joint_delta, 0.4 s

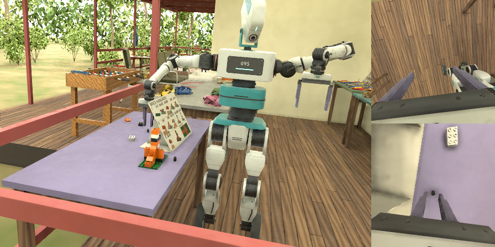R joints 95 128 -125 110 -105 63 -14, 126 -576 54, 0 0 -100, 1 -100 0, 35. L joints -3 113 12 124 114 -84 36, 329 362 326, 0 0 -100, 0 -100 0, 128. Torso joints 398. Base. Camera 1999 101 618, -94 -21 -26, -24 97 7

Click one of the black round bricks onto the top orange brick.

R529478430466482456507500 L501499499500500499500500 B500500500
